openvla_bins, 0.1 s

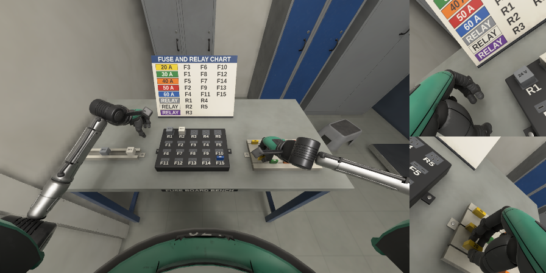R 230 81 567, 2 62 78, 1 -78 62, 5, tips 15 36 124, 24 57 125, 6 56 125, -10 40 64, -22 40 58. L -257 -28 622, 3 64 77, 4 77 -64, 40, tips 15 -19 125, 24 -74 125, 6 -74 125, -10 -41 65, -22 -40 58. Base. Head 0 49. Camera 555, 0 -64 -77

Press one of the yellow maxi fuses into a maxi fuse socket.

118 120 122 127 128 128 0 128 128 128 128 128 128 128 127 128 128 128 127 128 128 128 110 131 125 128 128 129 105 128 128 128 128 128 128 128 128 128 128 128 128 128 128 128 128 128 128 128 128
